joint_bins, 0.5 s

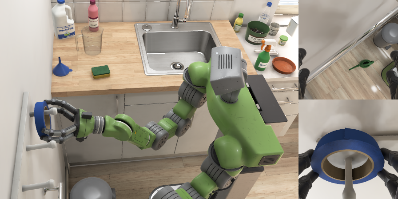R joints -38 34 61 51 113 58 101, 685 88 1369, 96 0 27, 0 100 0, 96, tips 19 -57 147, 18 55 147, -18 56 147, -18 -58 147. L joints 31 65 58 6 142 153 149, 632 415 1145, 37 -24 -90, -62 -78 -4, 126, tips 18 74 147, 18 -74 147, -18 -74 147, -18 74 147. Torso joints 571. Camera 543 795 2223, -17 -66 -73, -98 16 9

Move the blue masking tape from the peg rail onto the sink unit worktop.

122 136 137 126 126 142 112 165 128 128 128 128 128 128 128 128 128 128 128 128 128 128 128 128 128 128 128 255 128 128 128 128 128 128 128 128 128 128 128 128 128
